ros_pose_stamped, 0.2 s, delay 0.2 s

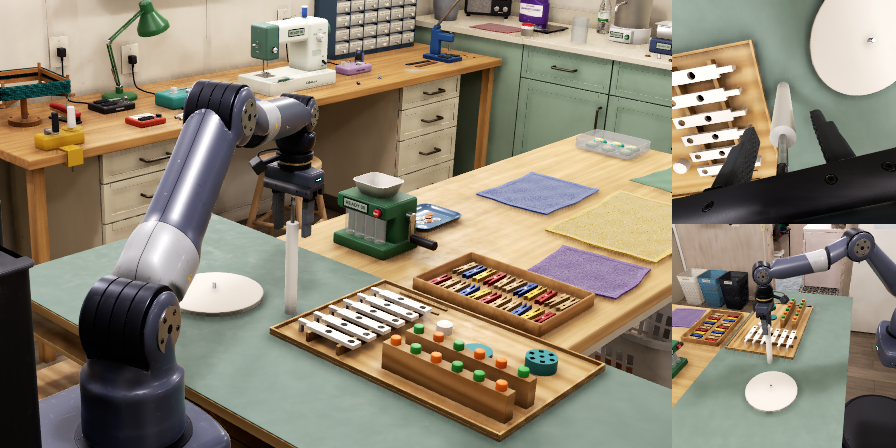R 630 242 182, -1 0 -100, -11 99 0, 56. Base. Camera -696 -1015 869, 71 61 -35, 66 -75 4
pose: {position: {x: 0.6296, y: 0.2425, z: 0.1817}, orientation: {x: 0.054, y: -0.999, z: -0.002, w: 0.003}}
gripper: {position: 0.0559}
base: {forward: 0.0000, left: 0.0000, turn_left: 0.000}

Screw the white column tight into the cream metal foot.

pose: {position: {x: 0.6291, y: 0.2416, z: 0.1801}, orientation: {x: 0.054, y: -0.999, z: -0.002, w: 0.005}}
gripper: {position: 0.0399}
base: {forward: 0.0000, left: 0.0001, turn_left: 0.000}
